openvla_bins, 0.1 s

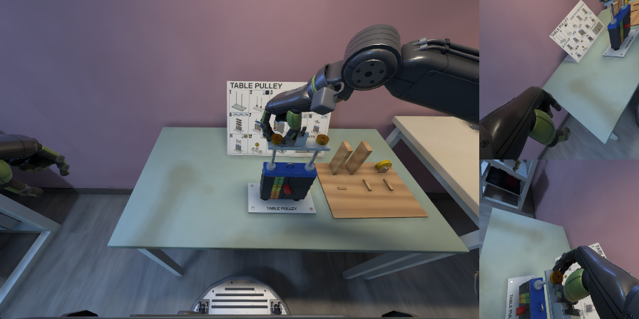R 92 -53 433, 0 66 75, -79 -46 40, 18, tips 9 30 124, 24 63 125, 7 64 125, -10 42 56, -22 41 51. L -395 44 372, 1 66 75, -43 68 -59, 23, tips 15 -20 125, 15 -74 125, 6 -43 74, -10 -40 66, -21 -39 60. Base. Head 0 49. Camera 584, 0 -66 -75

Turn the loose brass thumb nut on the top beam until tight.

128 128 128 128 139 140 5 129 127 129 128 128 128 128 128 128 128 129 127 128 128 128 128 128 128 128 128 128 61 128 128 128 128 128 128 128 128 128 128 128 128 128 128 128 128 128 128 128 128
